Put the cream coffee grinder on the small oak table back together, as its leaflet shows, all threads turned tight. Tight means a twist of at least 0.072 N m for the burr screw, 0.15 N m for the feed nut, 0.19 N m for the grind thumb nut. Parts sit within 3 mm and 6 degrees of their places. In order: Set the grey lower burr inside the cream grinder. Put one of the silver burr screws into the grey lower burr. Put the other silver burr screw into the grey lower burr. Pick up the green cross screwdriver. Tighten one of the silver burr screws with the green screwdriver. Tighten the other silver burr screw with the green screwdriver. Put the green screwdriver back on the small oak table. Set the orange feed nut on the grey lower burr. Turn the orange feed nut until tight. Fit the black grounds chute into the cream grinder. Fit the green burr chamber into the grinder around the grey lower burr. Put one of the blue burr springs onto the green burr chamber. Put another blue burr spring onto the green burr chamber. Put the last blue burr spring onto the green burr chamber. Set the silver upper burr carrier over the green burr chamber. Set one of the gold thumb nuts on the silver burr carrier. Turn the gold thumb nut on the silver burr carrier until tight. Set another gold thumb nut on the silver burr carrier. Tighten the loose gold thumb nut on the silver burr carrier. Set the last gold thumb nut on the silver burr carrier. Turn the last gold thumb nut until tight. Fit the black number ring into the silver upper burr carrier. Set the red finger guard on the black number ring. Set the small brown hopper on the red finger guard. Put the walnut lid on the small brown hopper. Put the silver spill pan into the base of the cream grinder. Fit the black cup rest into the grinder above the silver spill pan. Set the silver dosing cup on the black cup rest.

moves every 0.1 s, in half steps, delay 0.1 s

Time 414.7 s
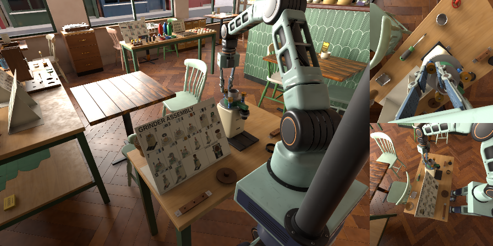C534 R546616504500600500600500502024e568517423

R500500500500518500500
hold
hold
R498500499500462500510
R498500499500420500508
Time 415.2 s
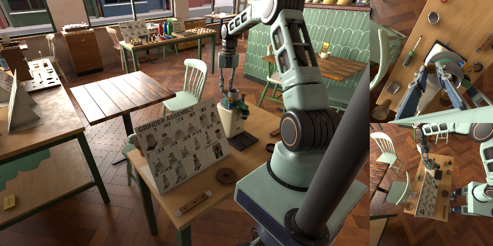C534 R546616504500600500600500491025e566516423

R500500500500400500500
R503500499500392500500
R500500500500390500500
R500500500500390500500
R500500500501396498500
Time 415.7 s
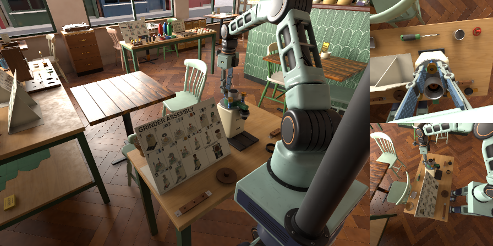C534 R546615504500600501563499578032e572517424

R500500500501418498481e525506504
R500502500500488500500
R502502501499558502500
R499502497500598500500
R499502497500614500500
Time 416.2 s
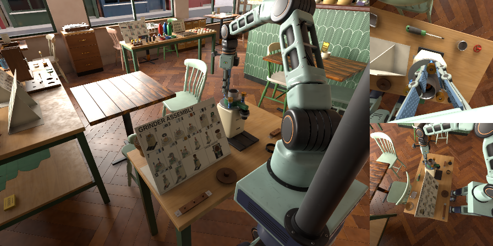C534 R546616504500600501551499586023e575518425

R499502497499616502500
R499502497499616502500
R499500497498608499500
R499500497498586499510
R499500497500516500500
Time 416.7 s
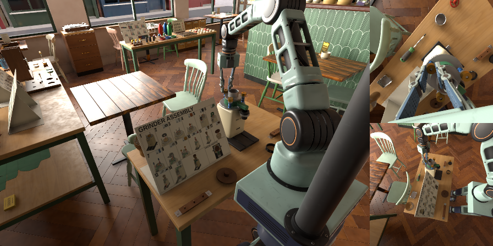C534 R546616504500600501600500499023e567516423

R499500497500442500500
R502500501498404499500
R500502500498390499500e532508508
R500500500500386500500
R500498500500384500500
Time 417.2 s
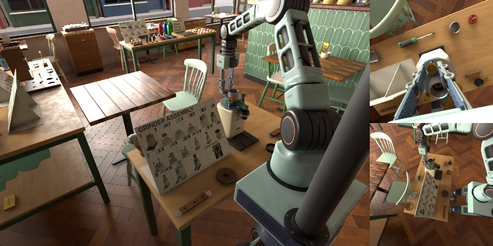C534 R546616504500600501579499561033e570517424

R498500499500394500500
R500502500500416500480
R500500500500486500500
R500500500500560500500
R497500501500598500500
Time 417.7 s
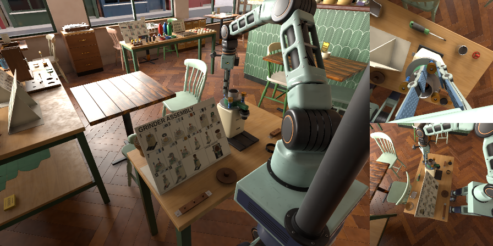C534 R546616504500600501535499594025e576518425

R498500499500612500500
R498500499500616500500
R498500499500614500500
R498500499500608500500e483498498
R500500500502584501510
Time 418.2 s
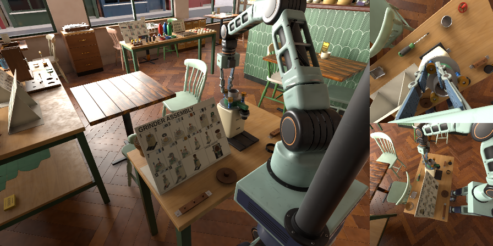C534 R546616504500600500599499515024e568517423

R500500500502514501508
R500498500500442500500
R500500500498402499500
R500500500500388500500
R500500500500384500500
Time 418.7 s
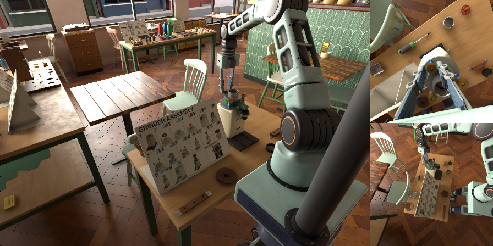C534 R546616504500600501591499542032e569517424

R503500499500386500500
R500500500500394500500
R500500500500416500481
R500500500500484500500
R500502500500558500500
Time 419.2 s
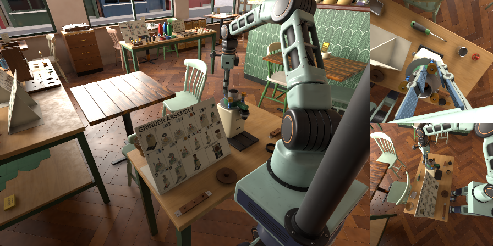C534 R546616504500600502524499597026e576518425

R499500497500598500500
R499500497500612500500e477496497
R499500497500618500500
R499500497499616502500
R499500497499608502500
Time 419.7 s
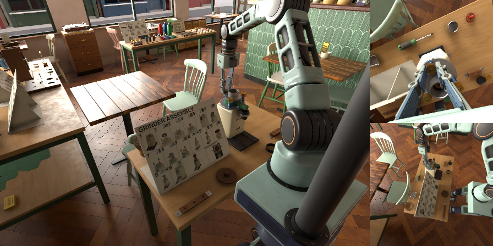C534 R546616504500600501593499536025e570517424

R498500499497586501510
R498500499498518499508
R500500500500448500500
R503500499500436500500
R500500500500452500500
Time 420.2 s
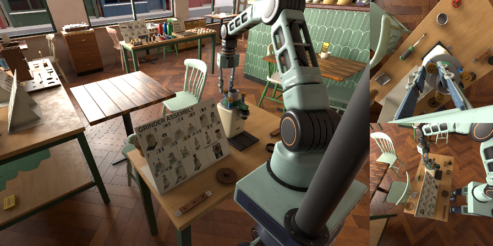C534 R546616504500600500599500517033e567517423

R497500501500460500500
R500500500500462500500
R502500501500462500500
R500500500500456500500
R500500500500430500500e523502503
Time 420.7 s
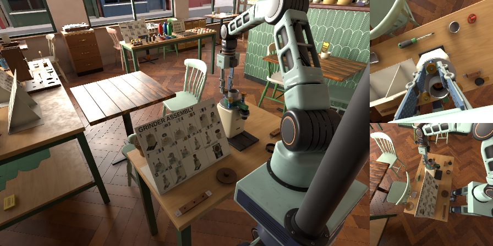C534 R546616504500600501584499554033e570517424

R500500500500402500500
R502500501500396500500
R501500498500414500480
R499500497500484500500
R500500500500558500500
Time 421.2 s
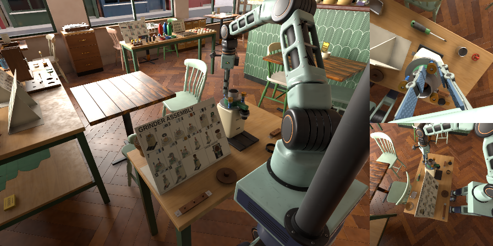C534 R546616504500600501523499597030e576518425

R497500501500594500500
R498500499500608500500
R501500498500478500500
hold
hold
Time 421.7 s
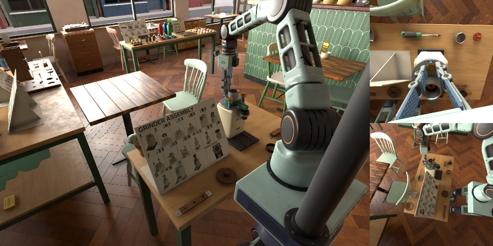C534 R547616504501600501554499584024e572517424

hold
hold
R497500501500508500500
R497500501500516500500
hold
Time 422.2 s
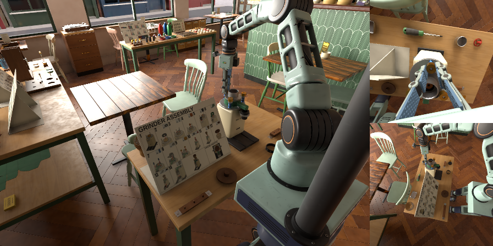C534 R547616504501600501554499584023e573517424

hold
R497500501500504500511
hold
hold
R503500499
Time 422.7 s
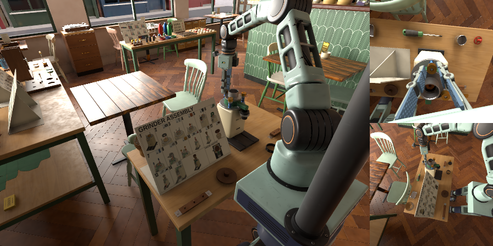C534 R546616504501600501557499582034e572517424

hold
hold
hold
R500480500499500502500
R504460497499500502540
R519454481499502502540
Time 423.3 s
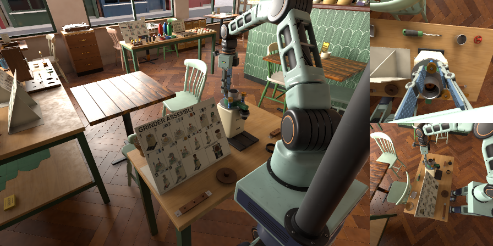C534 R546614504500600501557499582034e573517424

R538460464501506503540
R561470446503508504538
R575480436503510504500
R579492429502510505500
R579504429502510505500
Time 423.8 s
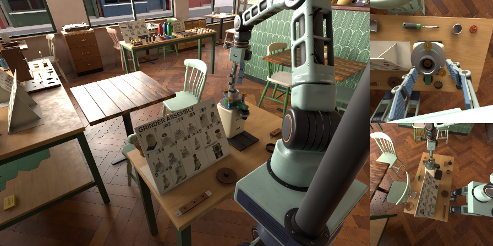C534 R559605493498600503562499579083e579505411

R576522432503510504500
R571542436503512504500e528480456
R561560446503512504500
R555576452503510504500
R548584458503510504500
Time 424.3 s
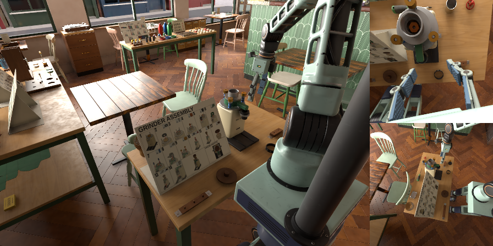C534 R579613475494600507570500571082e587497396

R544588460503510504500
R543588462503510504500
R543588462504510502500
R544590460504510502500
R541588461504510502500
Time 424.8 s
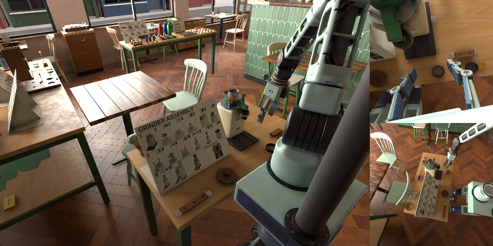C534 R592638464491599510576500565082e596501400

R542586464504510502500
R539582466504508502500
R527568476504506502500
R511548488
R503524495
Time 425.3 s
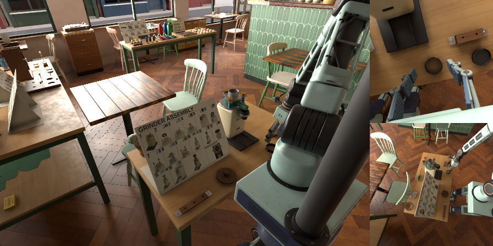C534 R603661455489598514581501558082e609512408

hold
R500500500
hold
R500502500
R502516501
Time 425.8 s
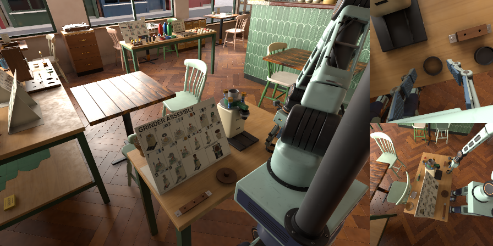C534 R603664455489598515582500558082e610514409

R504530502
R504538502498500499500
R502536501
R500528500
R500520500
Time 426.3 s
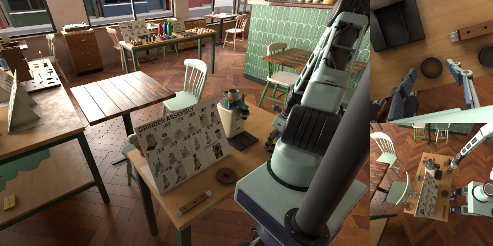C534 R603671455490599514581500558082e612520415

hold
R500502500
hold
R500500500500500500470
hold
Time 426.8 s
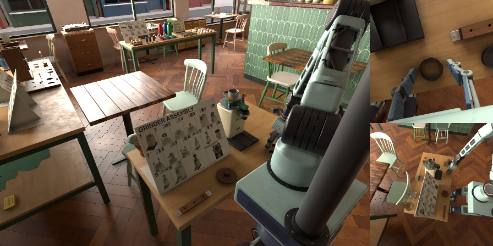C534 R604674455490599514582500558082e612522416

hold
hold
hold
hold
hold
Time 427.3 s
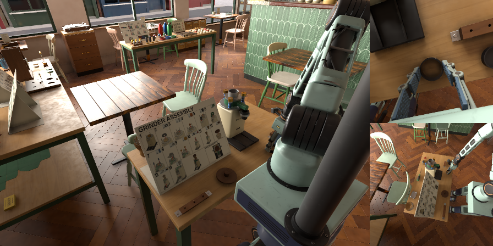C534 R603674455490599514582500558059e612522416

hold
R500500500500500500490
hold
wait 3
R500480500
R496458503501500498500
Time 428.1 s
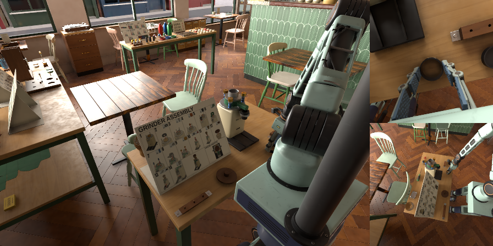C534 R603674455490599514582500558059e612522416

R488438509
R477424517
R472412523
R466408525
R465408527
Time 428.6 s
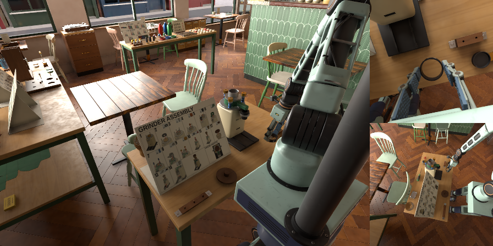C534 R599656458491599515582499558059e604509407

R467408528
R467408528
R467406528
R467406528
R466406529
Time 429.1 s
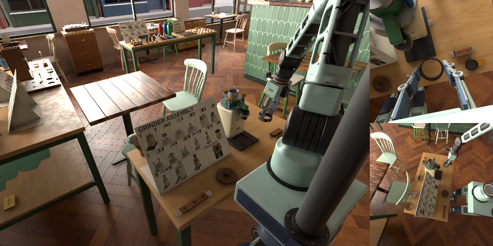C534 R590630465491599515582499558059e592497395

R464410528
R460414533
R448426542
R437442550
R427466559
